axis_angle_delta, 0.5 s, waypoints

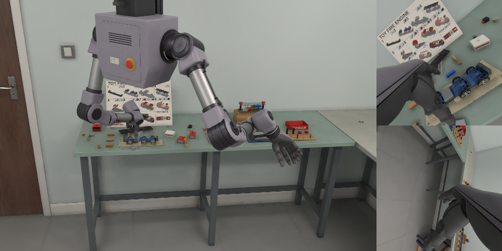R 321 -551 192, -23 -61 -76, 95 2 -30, 96, tips 15 -12 123, 26 105 124, 5 106 125, -16 106 122, -40 102 103. L 314 350 65, 2 0 -100, -72 -69 -2, 70, tips 15 12 123, 26 -104 125, 5 -43 78, -11 -40 66, -27 -38 59. Base. Camera -1027 -1048 934, 73 56 -39, 61 -79 2

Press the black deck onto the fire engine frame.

right position: 0.0 0.0 0.0
left position: 2.4 1.8 1.0; rotation: -0.02 0.06 -1.00 10.4; gripper: 5.3; thumb: 0.0 -1.3 0.1; index: -0.1 1.3 0.1; middle: 0.0 0.0 -0.3; ring: 0.0 0.0 -0.1; little: 0.0 0.0 0.0
base: 0.0 0.0 0.0
